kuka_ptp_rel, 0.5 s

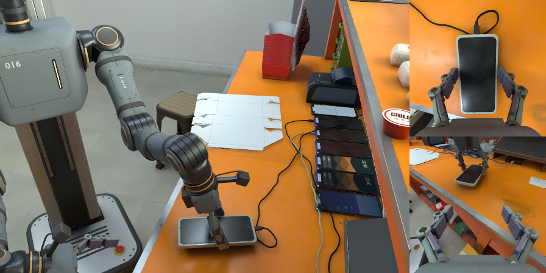R joints 42 -6 61 62 -85 105, 641 41 52, 12 92 -37, 99 -13 0, 100. L joints 50 -1 68 -18 -108 58, 651 272 34, 14 28 -95, 90 -44 0, 83. Torso joints 538. Camera 1100 -26 650, -72 41 -56, 50 87 0

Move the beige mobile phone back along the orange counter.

L: PTP_REL {A1 -6.05, A2 10.74, A3 10.44, A4 14.02, A5 0.56, A6 -21.45}
L: GRIP(73.7)
